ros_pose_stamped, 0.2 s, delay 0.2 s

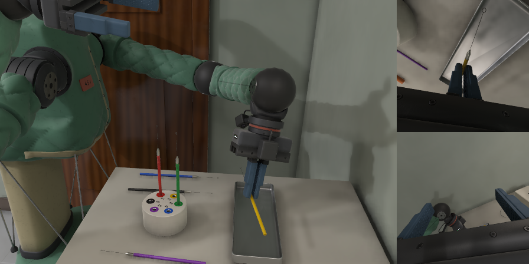R 497 -604 421, 98 -10 -15, -12 -98 -16, 110. L 686 -525 69, -15 -31 -94, 94 26 -23, 5. Camera 649 -1145 493, -10 90 -43, 99 11 0
right_pose: {position: {x: 0.4965, y: -0.6038, z: 0.4211}, orientation: {x: -0.750, y: 0.101, z: -0.653, w: 0.022}}
right_gripper: {position: 0.1100}
left_pose: {position: {x: 0.6864, y: -0.5252, z: 0.0688}, orientation: {x: 0.585, y: 0.792, z: -0.173, w: 0.034}}
left_gripper: {position: 0.0047}

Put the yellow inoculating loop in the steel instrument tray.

right_pose: {position: {x: 0.4965, y: -0.6037, z: 0.4211}, orientation: {x: -0.750, y: 0.101, z: -0.653, w: 0.022}}
left_pose: {position: {x: 0.6955, y: -0.5262, z: 0.0545}, orientation: {x: 0.678, y: 0.718, z: -0.123, w: 0.101}}
left_gripper: {position: 0.0000}
